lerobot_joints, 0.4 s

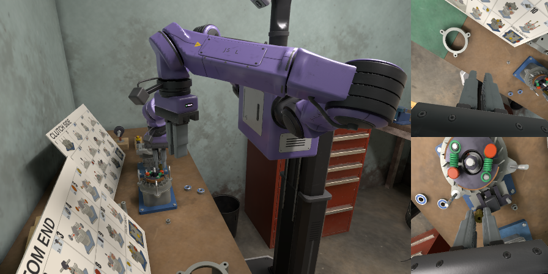R joints 142 -13 24 100 5 -47 146, 466 -41 110, 0 0 -100, 98 -19 0, 16. L joints 155 68 46 112 -21 -123 -71, 420 330 317, 0 0 -100, 48 -88 0, 13. Torso joints 784. Base. Camera 451 849 534, -16 -93 -34, -98 18 -1
{"right_j1.pos": 142.0, "right_j2.pos": -13.3, "right_j3.pos": 24.1, "right_j4.pos": 100.0, "right_j5.pos": 4.9, "right_j6.pos": -47.3, "right_j7.pos": 145.8, "right_grip.pos": 17, "left_j1.pos": 155.0, "left_j2.pos": 68.0, "left_j3.pos": 46.3, "left_j4.pos": 112.0, "left_j5.pos": -21.3, "left_j6.pos": -123.5, "left_j7.pos": -71.4, "left_grip.pos": 14, "t1.pos": 784.5, "forward.pos": 0.0, "left.pos": 0.0, "turn_left.pos": 0.0}

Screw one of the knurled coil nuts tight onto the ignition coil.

{"right_j1.pos": 142.0, "right_j2.pos": -13.1, "right_j3.pos": 24.1, "right_j4.pos": 100.1, "right_j5.pos": 4.7, "right_j6.pos": -47.3, "right_j7.pos": 145.4, "right_grip.pos": 27, "left_j1.pos": 155.0, "left_j2.pos": 68.1, "left_j3.pos": 46.3, "left_j4.pos": 112.0, "left_j5.pos": -21.3, "left_j6.pos": -123.5, "left_j7.pos": -71.4, "left_grip.pos": 14, "t1.pos": 784.5, "forward.pos": 0.0, "left.pos": 0.0, "turn_left.pos": 0.0}
